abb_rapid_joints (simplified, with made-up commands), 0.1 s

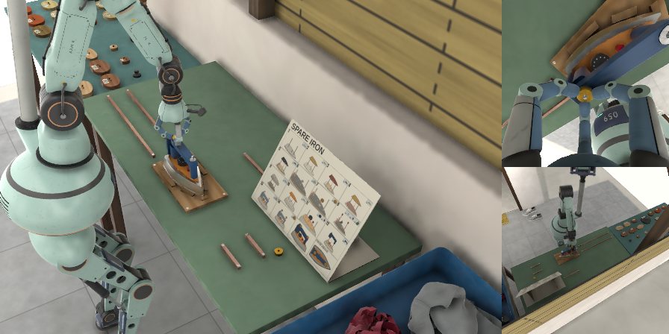R joints 14 7 140 5 25 143, 280 -73 126, 0 0 -100, -95 -32 0, 20, tips 0 -18 132, 13 12 131, -16 8 132. Torso joints 276. Base. Camera -293 -1497 1246, 40 67 -63, 86 -51 0
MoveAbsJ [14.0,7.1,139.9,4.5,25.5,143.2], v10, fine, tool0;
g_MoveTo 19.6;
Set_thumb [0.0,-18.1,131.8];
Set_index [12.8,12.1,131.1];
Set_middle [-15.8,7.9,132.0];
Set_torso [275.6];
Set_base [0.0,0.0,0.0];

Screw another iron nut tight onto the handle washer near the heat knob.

MoveAbsJ [13.9,7.0,140.0,4.6,25.4,145.0], v10, fine, tool0;
g_MoveTo 4.7;
Set_thumb [0.0,-6.2,123.8];
Set_index [-3.4,6.4,119.7];
Set_middle [-1.0,-5.2,117.9];
Set_base [0.1,-0.2,0.0];
